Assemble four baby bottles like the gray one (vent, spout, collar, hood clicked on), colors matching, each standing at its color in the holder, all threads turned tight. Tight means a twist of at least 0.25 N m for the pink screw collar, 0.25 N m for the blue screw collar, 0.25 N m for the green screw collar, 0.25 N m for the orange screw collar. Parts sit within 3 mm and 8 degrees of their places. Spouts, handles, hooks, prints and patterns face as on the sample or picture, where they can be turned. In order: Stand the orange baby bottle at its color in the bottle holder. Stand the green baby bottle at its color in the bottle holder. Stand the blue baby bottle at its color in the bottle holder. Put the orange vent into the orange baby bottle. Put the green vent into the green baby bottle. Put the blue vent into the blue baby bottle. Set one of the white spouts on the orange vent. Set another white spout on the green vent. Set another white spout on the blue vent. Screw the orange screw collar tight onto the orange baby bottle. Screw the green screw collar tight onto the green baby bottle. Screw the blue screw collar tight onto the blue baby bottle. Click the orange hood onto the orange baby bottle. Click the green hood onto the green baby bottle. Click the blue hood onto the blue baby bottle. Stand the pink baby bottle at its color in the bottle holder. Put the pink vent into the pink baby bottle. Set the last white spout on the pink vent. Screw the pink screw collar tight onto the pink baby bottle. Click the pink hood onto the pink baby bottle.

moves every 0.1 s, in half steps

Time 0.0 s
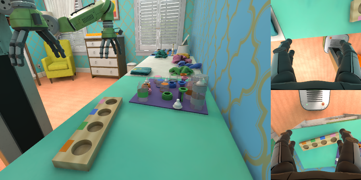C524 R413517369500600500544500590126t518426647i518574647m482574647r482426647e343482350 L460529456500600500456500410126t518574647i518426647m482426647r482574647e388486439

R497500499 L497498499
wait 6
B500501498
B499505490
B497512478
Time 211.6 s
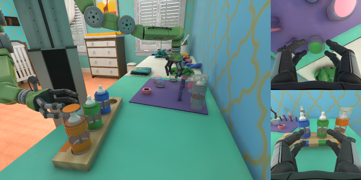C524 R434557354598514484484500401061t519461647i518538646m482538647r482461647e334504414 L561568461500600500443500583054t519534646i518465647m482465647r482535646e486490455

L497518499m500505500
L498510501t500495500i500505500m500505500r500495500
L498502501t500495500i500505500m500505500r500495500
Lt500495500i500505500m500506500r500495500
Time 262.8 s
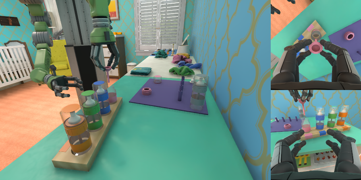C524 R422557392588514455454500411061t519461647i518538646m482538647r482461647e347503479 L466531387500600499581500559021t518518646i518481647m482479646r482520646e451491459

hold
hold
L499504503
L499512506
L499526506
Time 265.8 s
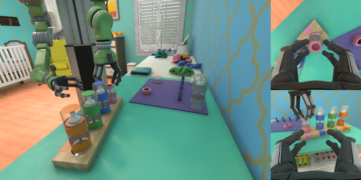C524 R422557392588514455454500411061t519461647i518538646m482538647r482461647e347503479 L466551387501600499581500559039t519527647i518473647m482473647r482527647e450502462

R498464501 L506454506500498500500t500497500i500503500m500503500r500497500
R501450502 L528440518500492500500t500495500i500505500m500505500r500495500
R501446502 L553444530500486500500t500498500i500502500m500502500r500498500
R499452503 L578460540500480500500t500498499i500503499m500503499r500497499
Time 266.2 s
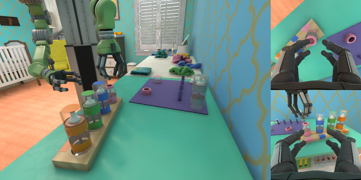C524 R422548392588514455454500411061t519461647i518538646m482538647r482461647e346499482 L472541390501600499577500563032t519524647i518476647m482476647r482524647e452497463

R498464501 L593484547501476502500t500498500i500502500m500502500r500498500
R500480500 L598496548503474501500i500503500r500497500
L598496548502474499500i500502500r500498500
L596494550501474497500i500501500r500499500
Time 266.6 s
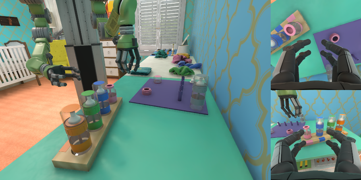C524 R422543392588514455454500411061t519461647i518538646m482538647r482461647e345496484 L492538400500600499565501576028t519522647i518478647m482478646r482522647e456495466

R499498503 L598494551501474497500
L596494550500474500500i500499500
L596494550500476500500
L596496550502476499500
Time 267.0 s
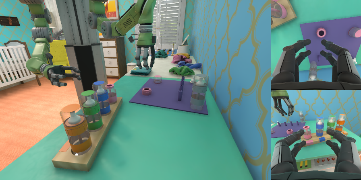C524 R422543392588514455454500411061t519461647i518538646m482538647r482461647e345496484 L512537410499600499549501587028t519522647i518478647m482478647r482522646e463494466

L596496550501474497500
L596496550501474497500e547498496
L596494550501474497500e552496495
L596494550502474499500e556492495
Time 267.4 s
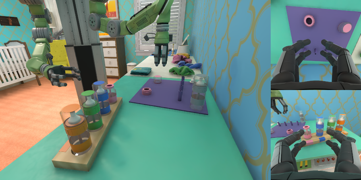C524 R422544392588514455454500411061t519461647i518538646m482538647r482461647e345497484 L533537420500600500533500595028t519522647i518478647m482478647r482522646e473493465

Re500500500 L596492550502474499500e562488496
L598492551501476497500
L598492548499476498500
L595494548499474498500
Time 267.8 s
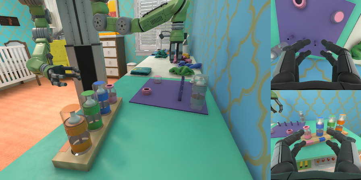C524 R422543392588514455454500411061t519461647i518538646m482538647r482461647e345497484 L551536429499600500517500599028t519522647i518478647m482478647r482522646e487489465

L596494550501474497500
L596494550501474497500
L595494548501474497500
L591494546501476497500
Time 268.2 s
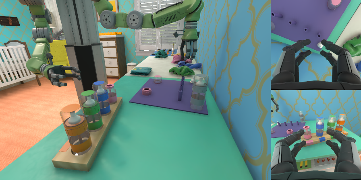C524 R422543392588514455454500411061t519461647i518538646m482538647r482461647e345497484 L574535441499600500496500600028t519522647i518478647m482478647r482522646e503482466

L585494543501478497500
L567494533499482498500
L545494521499488498500
L521496510
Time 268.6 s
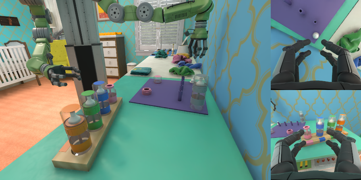C524 R422543392588514455454500411061t519461647i518538646m482538647r482461647e345497484 L588535447498600500483500599028t519522647i518478647m482478647r482522646e515473468

L505496504
L497498499501500497500
hold
hold
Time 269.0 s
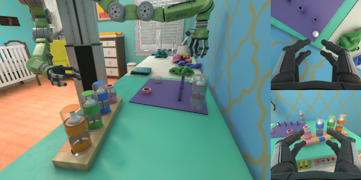C524 R422543392588514455454500411061t519461647i518538646m482538647r482461647e345497484 L590535448500600500482500598028t519522647i518478647m482478647r482522646e515473468

hold
hold
R498502501 L497500502
R498514501e500516500 L497510502e500518500
R497528502e500532500 L497526502e502534499
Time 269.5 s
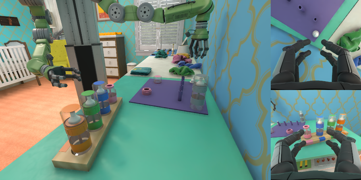C524 R422544392588514455454500411061t519461647i518538646m482538647r482461647e345498484 L590536448500600500482500598028t519522647i518478647m482478647r482522646e515474468

R497544502e499546503 L497544502e503546501
R498552501e500554500 L498550501e503552501
R498560501e501558497 L498560501e502556499
R498556501e501554497 L498556501e502552499
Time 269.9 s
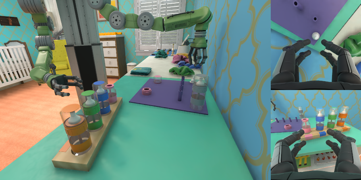C524 R422555392588514455454500411061t519461647i518538646m482538647r482461647e345509484 L590547448500600500482500598028t519522647i518478647m482478647r482522646e515485468

R498554501e501552497 L497552502e500550500
R498546501e500548500 L498544501e500546500
R498544501e500546500 L499544503e503546501
R498542501e500544500 L499542503e503544501
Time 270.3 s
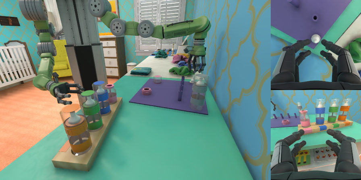C524 R422566392588514455454500411061t519461647i518538646m482538647r482461647e346519484 L590558448500600500482500598028t519522647i518478647m482478647r482522646e515495467

R498536501e499540503 L497534502e500542500
R498520501e498528504 L497518502e500528500
hold
hold
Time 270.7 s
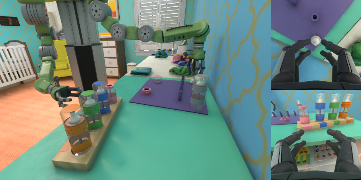C524 R422571392588514455454500411061t519461647i518538646m482538647r482461647e345525484 L590563448500600500482500598028t519522647i518478647m482478647r482522646e515501468

hold
hold
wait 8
L496498500
hold
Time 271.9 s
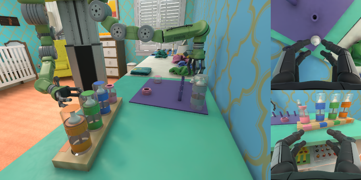C524 R422571392588514455454500411061t519461647i518538646m482538647r482461647e345525484 L590563448500600500482500598028t519522647i518478647m482478647r482522646e515501468

hold
hold
L498514501
L498532501
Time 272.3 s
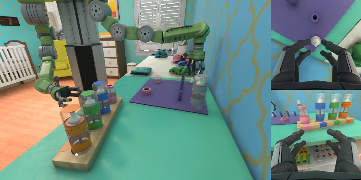C524 R422571392588514455454500411061t519461647i518538646m482538647r482461647e345525484 L590565448499600500482500598028t519522647i518478647m482478647r482522646e515502467

L498542501499500498500
L498542501t500497500i500503500m500503500r500498500
L497536502t500495500i500505500m500505500r500495500
L497524502t500495500
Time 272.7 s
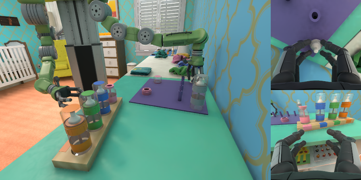C524 R422571392588514455454500411061t519461647i518538646m482538647r482461647e345525484 L590573448500600500482500598022t519518647i518481647m482481647r482519647e515505468

L497512502t500495500i500505500m500505500r500495500
Lt500495500i500505500m500505500r500495500
Lt500495500i500505500m500505500r500495500
Lt500495500i500501500m500505500r500499500
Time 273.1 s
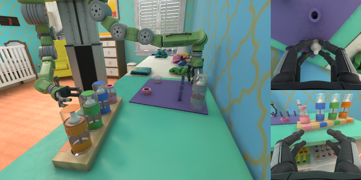C524 R422571392588514455454500411061t519461647i518538646m482538647r482461647e345525484 L590574448500600500482500598014t519514647i518484647m482485647r482516647e515505468

Lt500498498i500504498m500504498r500496498
Lt500497498i500505498m500505498r500495498
hold
L498498501
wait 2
R498496501 L498494501
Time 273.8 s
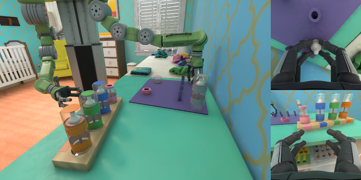C524 R422571392588514455454500411061t519461647i518538646m482538647r482461647e345525484 L590574448500600500482500598015t519514647i518483647m482485647r482515647e515505468

R498484501e500486500 L498484501e502486499
R498468501e500468500 L498468501e502470499
R497454502e500454500 L497452502e502456499
R498446504e498450501 L497442502e500450500
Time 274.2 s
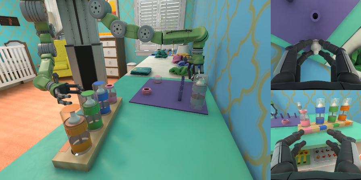C524 R422565392588514455454500411061t519461647i518538646m482538647r482461647e345519484 L590568448500600500482500598015t519514647i518483647m482485647r482515647e515500468

R498442501e499448503 L497440502e502448499
R498446501e500450500 L497444502e503448501
R498450501e500452500 L497450502e503450501
R498452501e500452500 L498450501e503450501
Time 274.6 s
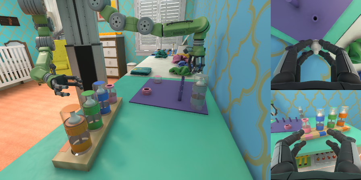C524 R422554392588514455454500411061t519461647i518538646m482538647r482461647e345509485 L590557448500600500482500598015t519514647i518483647m482485647r482515647e515490468

R498452501e500454500 L498452501e504452500
R498454501e500454500 L498454501e502454499
R498462501e501458497 L497460502e502456499
R498474504e502468496 L497472502e503464501
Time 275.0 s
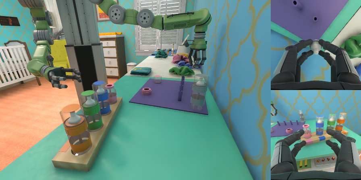C524 R422545392588514455454500411061t519461647i518538646m482538647r482461647e345499484 L590548448500600500482500598015t519514647i518483647m482485647r482515647e515480468

L497488502
R498498501
hold
hold
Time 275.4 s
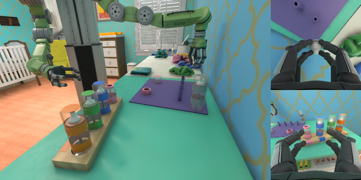C524 R422544392588514455454500411061t519461647i518538646m482538647r482461647e345498484 L590547448500600500482500598015t519514647i518483647m482485647r482515647e515478468

hold
L477496491500502500500
L454496480500506500500
L426496467500508500500
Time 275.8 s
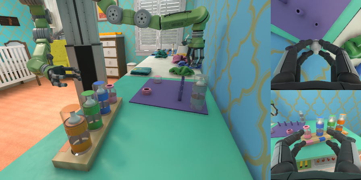C524 R422544392588514455454500411061t519461647i518538646m482538647r482461647e345498484 L584547445500600500485500599015t519514647i518483647m482485647r482515647e511482467

L409494459500510500500
L399494454500512500500
L397494452501512502500
L397494452499512503500e427530495
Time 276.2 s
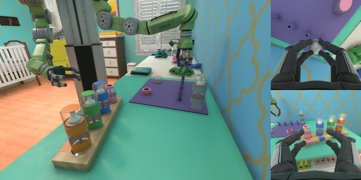C524 R422544392588514455454500411061t519461647i518538646m482538647r482461647e345498484 L563545435501600500493500600015t519514647i518483647m482485647r482515647e494491466

L397496452499514503500e433528496
L399496451499514503500e436524496
L397496452499512503500
L396496450499512503500i500503499
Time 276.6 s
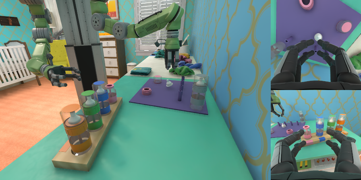C524 R422544392588514455454500411061t519461647i518538646m482538647r482461647e345497484 L542545425501600500502500600007t519511645i518488646m482489646r482511645e480496465

L396496450501512502500t500499500r500499500
L416496462501510502500t500498501i500502501m500503501r500498501
L455498482i500502501r500498501
Lt500497501i500502501m500503501r500497501
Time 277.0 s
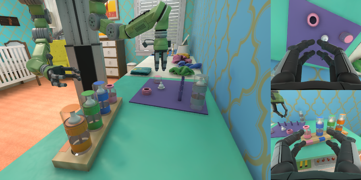C524 R422544392588514455454500411061t519461647i518538646m482538647r482461647e345497484 L529544418501600501508499600004t519509646i518490646m482491646r482510646e470497466

L500500500t500496500i500504500m500504500r500496500
L499500503500500500500t499500500i500499500m500499500r500501500
L500504507t500509500i500493500m500491500r500508500
L501514513500496500500t500515500i500486500m500485500r500514500
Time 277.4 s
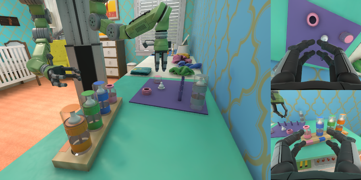C524 R422544392588514455454500411061t519461647i518538646m482538647r482461647e345497484 L529545419501600501507499600008t518512646i518488646m482489647r482512646e470497466

L504526521500494500500
L509534528500492500500
L513542535498490501500
L514546536497490499500i500499500
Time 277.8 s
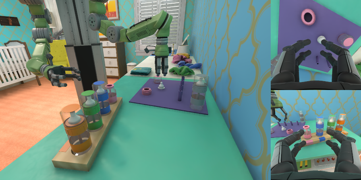C524 R422544392588514455454500411061t519461647i518538646m482538647r482461647e345497484 L532553425500600500501500600028t519522646i518478646m482478647r482522647e470500468

L511544536499490498500
L510538530500492500500
L507528522500494500500
L505520518
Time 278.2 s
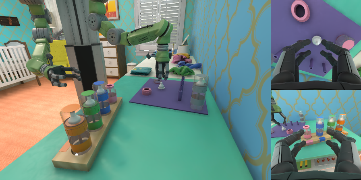C524 R422544392588514455454500411061t519461647i518538646m482538647r482461647e345497484 L534561430500600500496500600028t519522646i518478646m482478647r482522647e469504471

L500510512500498500500
hold
L498498501
hold
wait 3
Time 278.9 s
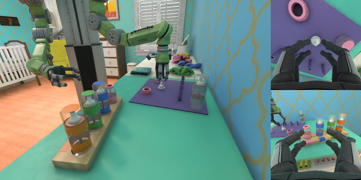C524 R422544392588514455454500411061t519461647i518538646m482538647r482461647e345497484 L534562431499600500495500600028t519522646i518478646m482478647r482522647e469504471

L500516500501498497500
L502534499
L500544500
L498544501t500498500i500502500m500503500r500497500
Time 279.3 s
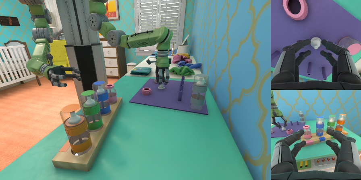C524 R422544392588514455454500411061t519461647i518538646m482538647r482461647e345497484 L534569431500600500494500600028t519522646i518478646m482478647r482522647e469506471

L498536501t500495500i500504500m500505500r500495500
L498526501i500504500m500505500
Lt500496500i500504500m500505500r500495500
L497504502t500496500i500504500m500505500r500495500
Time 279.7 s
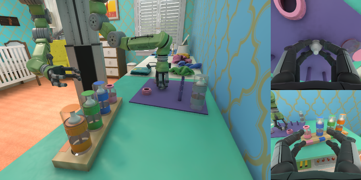C524 R422544392588514455454500411061t519461647i518538646m482538647r482461647e345497484 L534574431500600500494500600019t519517646i518482646m482483647r482516647e469508471

L498498501t500496500i500504500m500505500r500495500
Lt500496500i500504500m500505500r500495500
Lt500498500i500499500m500501500r500500499
Lt500498499i500505498m500505498r500494498
